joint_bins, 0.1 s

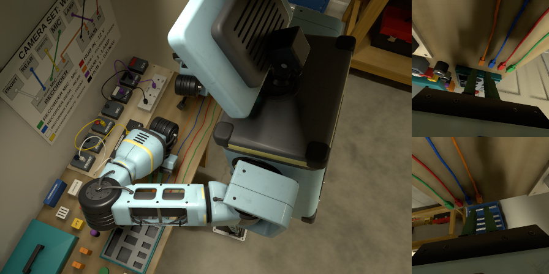R joints 107 22 -120 121 -98 101 11, 320 -204 53, 0 -60 -80, 100 0 0, 17. L joints 105 26 -118 122 -99 103 11, 320 221 53, -2 60 -80, -100 -4 0, 17. Torso joints 484. Base. Camera 74 460 1113, 13 -40 -91, -93 -36 3

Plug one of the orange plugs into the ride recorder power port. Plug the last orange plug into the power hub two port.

124 121 123 121 128 132 130 39 129 120 118 122 129 126 130 39 128 128 128 128
